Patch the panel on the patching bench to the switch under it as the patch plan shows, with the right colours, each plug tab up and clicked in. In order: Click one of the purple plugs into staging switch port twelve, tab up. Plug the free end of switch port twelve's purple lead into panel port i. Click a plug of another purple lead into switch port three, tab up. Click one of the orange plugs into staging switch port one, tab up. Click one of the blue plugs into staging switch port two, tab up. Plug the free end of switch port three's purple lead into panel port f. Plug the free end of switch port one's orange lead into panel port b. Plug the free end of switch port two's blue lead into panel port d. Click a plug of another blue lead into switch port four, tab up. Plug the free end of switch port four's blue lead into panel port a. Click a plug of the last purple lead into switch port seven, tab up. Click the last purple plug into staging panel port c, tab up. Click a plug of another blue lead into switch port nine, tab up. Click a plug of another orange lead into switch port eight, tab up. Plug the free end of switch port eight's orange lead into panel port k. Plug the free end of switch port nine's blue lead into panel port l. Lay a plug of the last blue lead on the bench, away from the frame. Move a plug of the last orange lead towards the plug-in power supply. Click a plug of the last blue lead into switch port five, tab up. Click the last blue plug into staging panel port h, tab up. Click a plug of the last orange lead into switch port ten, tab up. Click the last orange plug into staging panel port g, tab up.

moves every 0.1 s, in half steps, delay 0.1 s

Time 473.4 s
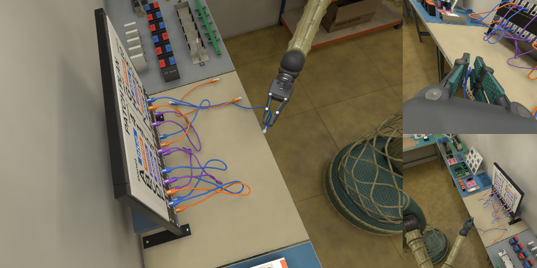C562 R535715375458534416410498544013e620673526

R496500506500492500500e440344488
R500500498496492492500e496498498
R498500496492498478500e556656506
R498492496482502468500e588746496
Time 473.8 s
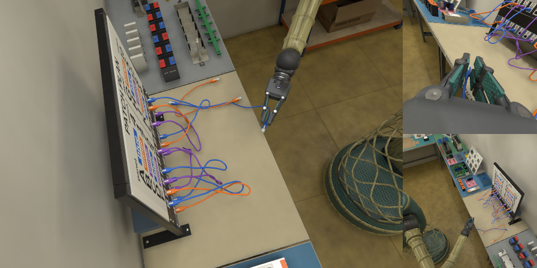C562 R534715376461535415409500542013e613656525

R470452498470510478500e556670488
R444436504478514494500e508548492
R446458510496512506500e478456502
R470508510504508506500e474432504
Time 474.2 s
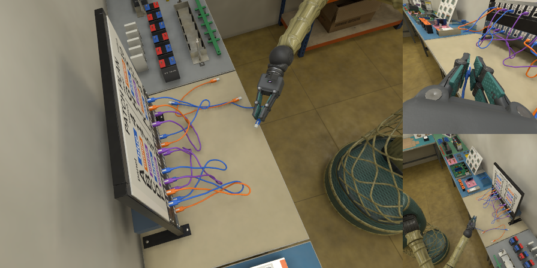C562 R525707379457528414413514548013e620678524

R572568482528448526500e532606482
R576562468526430524500e536678460
R554542460512428516500e526670454
R516522456502438506500
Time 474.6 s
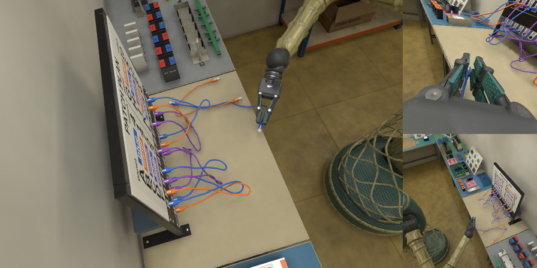C562 R532715376474535410404501528013e622688522

R488522450502448500500
R482530434506442498500
R480544420506432498500e540610458
R476558410506422498500
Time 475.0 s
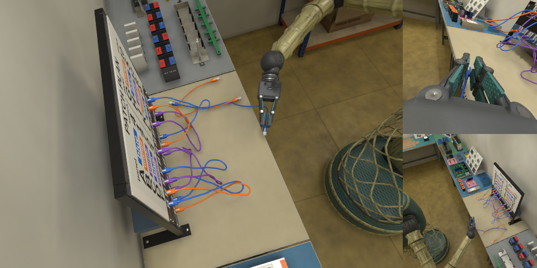C562 R535718373485531406401496514013e625704516

R464554414510426492500
R450530426518430486500
R446516428
hold
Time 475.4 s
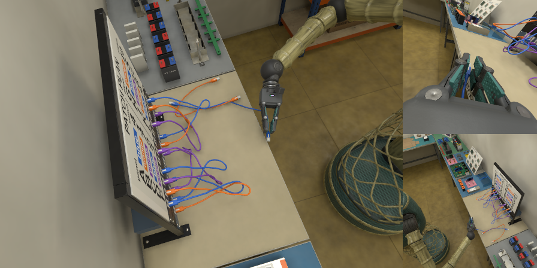C562 R537723372488526404401492511013e629713512

R448520424
hold
hold
hold
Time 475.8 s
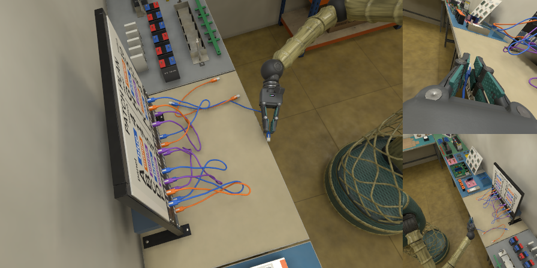C562 R537723371488527404401492511013e629713512

R502498498500500500500
hold
R500500500
hold
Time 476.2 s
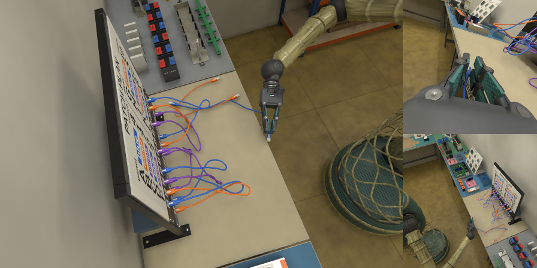C562 R537723371488526404401492511013e629713512

hold
hold
R500492504502504500500e498480512
R498484512502508498500e496456526
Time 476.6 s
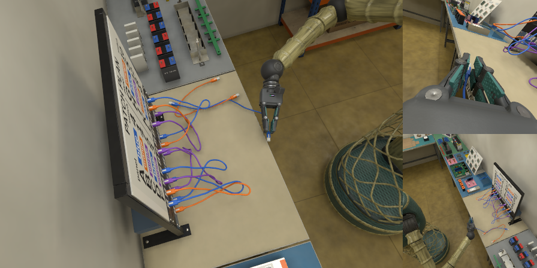C562 R537723371487527404401492511013e629713512

R496470522504514494500e494430540
R494462528506520492500e494408548
R494454532508524492500e494388550
R494456530506524492500e492380546
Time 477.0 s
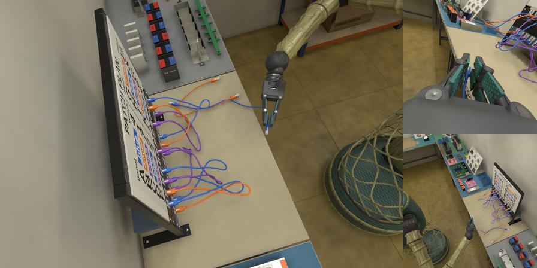C562 R536717377477531408403496523013e628699519

R496466522504516494500e492406532
R498480512502510496500
R498490504
R500496500
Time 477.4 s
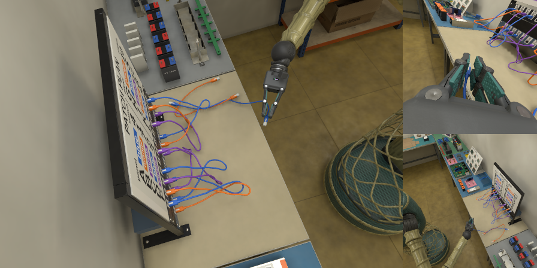C562 R535710381469534412406500533013e627679527

R500498500
hold
hold
R500500498500502500500
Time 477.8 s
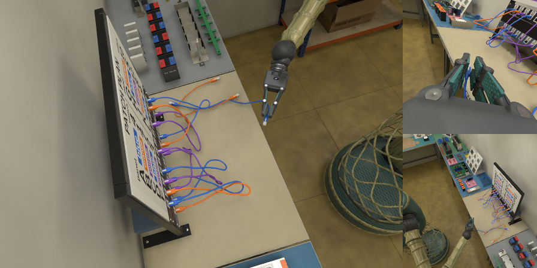C562 R535710381468534411406499533013e627679527

hold
R502498500
hold
hold
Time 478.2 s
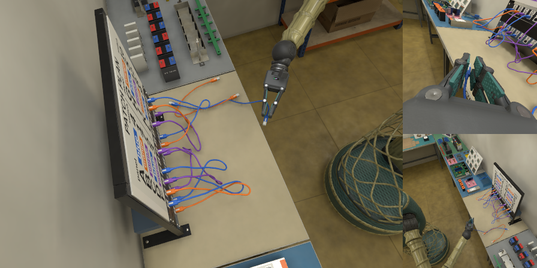C562 R535710381468534412406500534013e627678527

R500500498
hold
R498500498
R498502496500502500500
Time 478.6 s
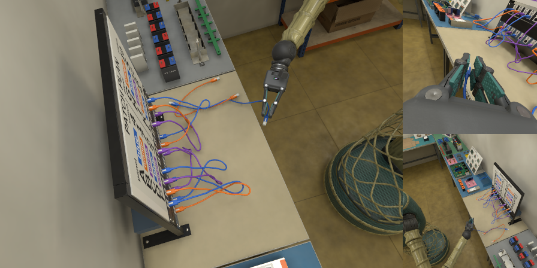C562 R535710381468534412406500534013e627678527

R494504488500508500500
R490506482500512500500
R492506480500510500500
R494504486500508500500e450402488
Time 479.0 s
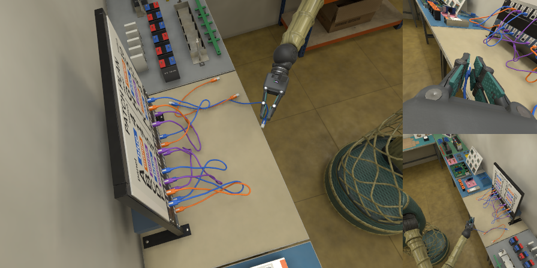C562 R533711379463534414408500540013e621668527

R496500494e466430488
R500500498500502500500e484466494
R500500500
hold
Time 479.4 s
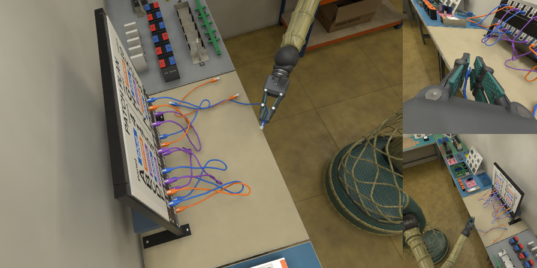C562 R533712377460534415409500542013e613653525

hold
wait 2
Re498496500
Re498492498
Re496492498
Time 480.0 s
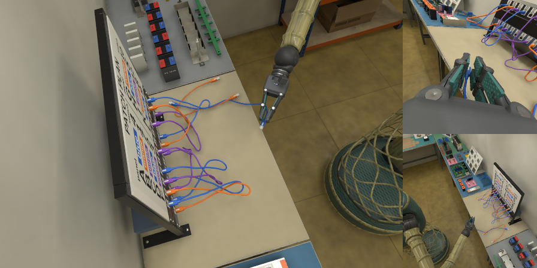C562 R532712378460534415409500542013e613652524

hold
hold
hold
R500498500504500500500e480450490
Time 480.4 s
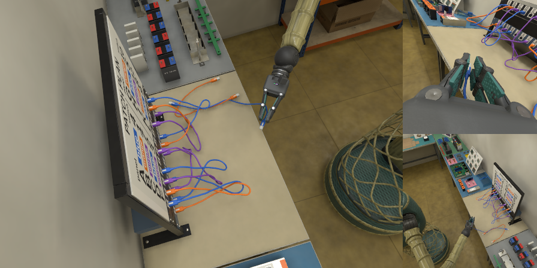C562 R532712378460534415409500542013e613651524

R502498496508502498500e454390470
R502496490510502494500e438356450
R500496488514502492500e440356440
R500496490514502494500e450372438
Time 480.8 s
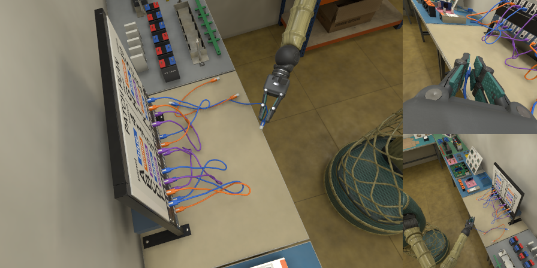C562 R532711377460539417410500543013e602625516

R500496494512502494500e462396442
R500498496510502496500e470418448
R500500498508502498500
hold
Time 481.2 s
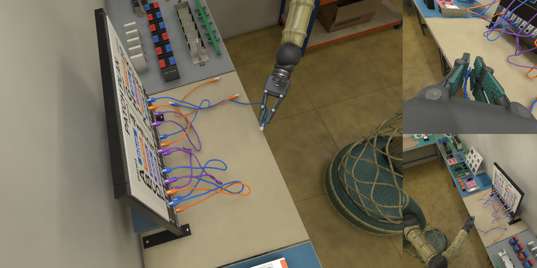C562 R532711376461547421411500545013e596610507

R500498498
hold
hold
hold
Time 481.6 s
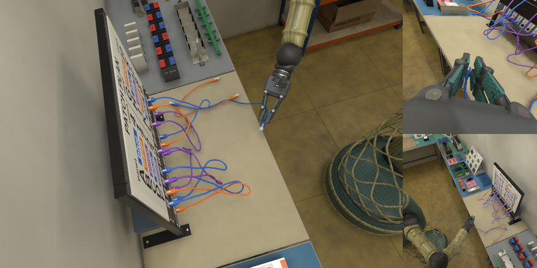C562 R532711376460549422411499545013e594606504

Re494484488
Re488466474
Re484456464
Re482452456
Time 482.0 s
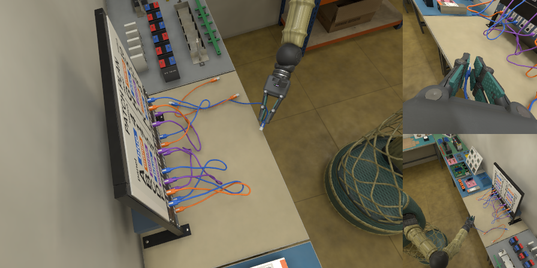C562 R532711375460548422411499545013e592601500

Re480446450
Re478444440
Re480444438
Re486464456
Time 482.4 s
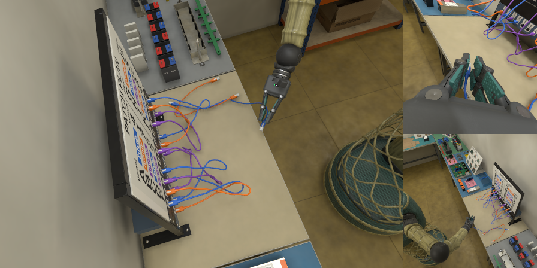C562 R532711375460548422411500545013e588589488

hold
hold
hold
hold
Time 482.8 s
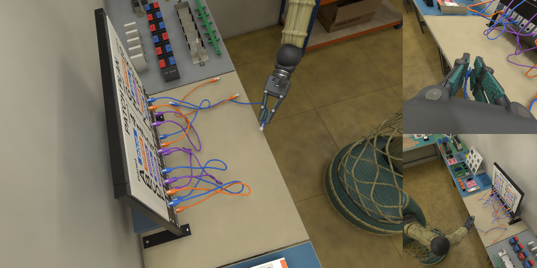C562 R532711376460548422411499545013e587587486

hold
R502504494496494502500
R500510488490488504500e496552532
R496518484484480504500e482554516
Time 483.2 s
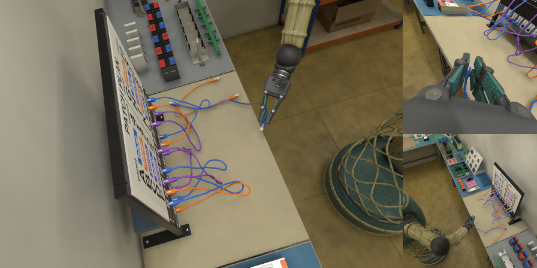C562 R532711374462547420410499543013e587593489

R496522478482472506500e466542488
R496524472484464506500e448518446
R496526468490458504500
R496528466496454500500
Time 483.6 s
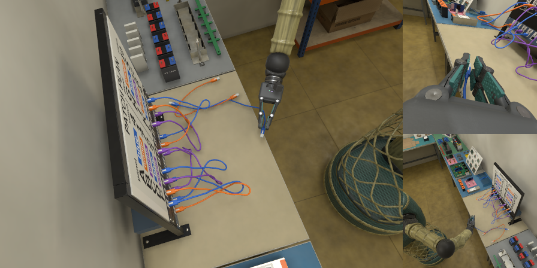C562 R531716370480535409402500521013e576597479

R496530468498456500500
R496530474500460500500
R498528480500466500500
R500524486500476500500
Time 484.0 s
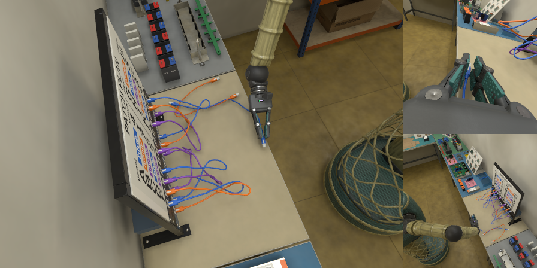C562 R530722364506534406400500493013e567598462

R500516492500488500500
R500506498500494500500
R500502498
hold
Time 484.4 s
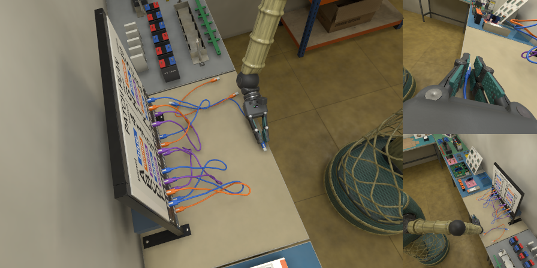C562 R530726362518534408402500481013e562600453

hold
hold
R502498500500500500512
hold
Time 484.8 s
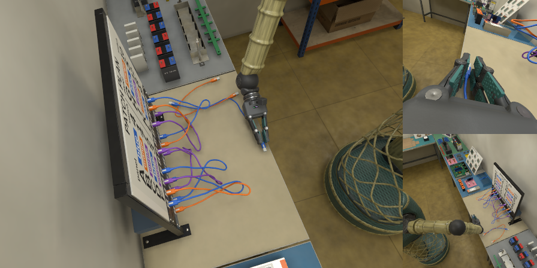C562 R530726362518534408402500481013e562600453

hold
hold
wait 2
R500492500
R500484500
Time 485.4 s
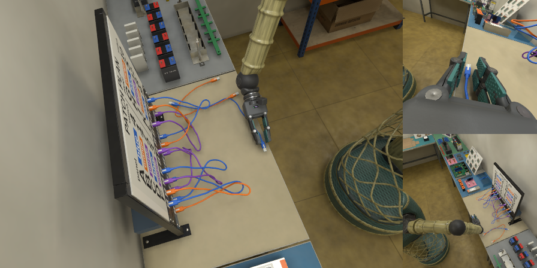C562 R530726362518534408402500481025e562600453

R498470504502494502500
R494458512506486502500
R482454528514472504500
R472458544520454508500e500444410
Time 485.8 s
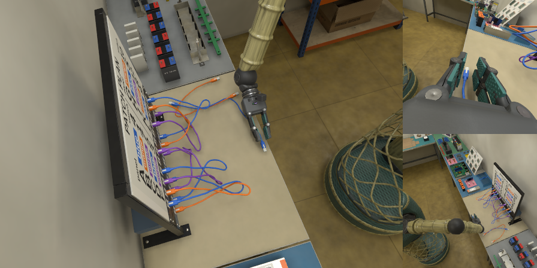C562 R529720364522536409403500476025e564595451

R464462558524440512500e494454394
R462466564526434514500e494468396
R464468570526432518500e496478406
R466474570524430522500
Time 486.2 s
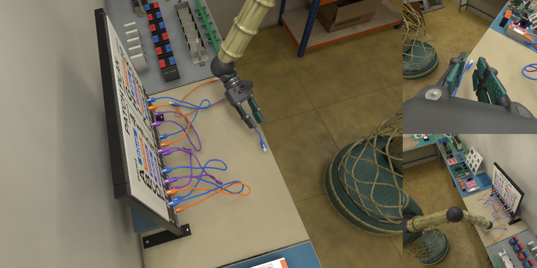C562 R522711376550552431419499441025e563585432

R468484572520428526500
R470494574516430528500
R470500578512430528500
R472502580510430530500
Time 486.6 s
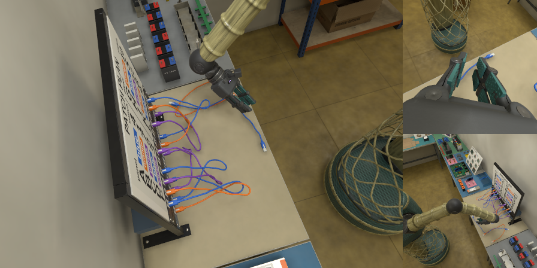C562 R515708393564573474464499407025e563581417

R474506580506430532500
R476510578502430532500
R476518572498432532500
R478524560496438528500
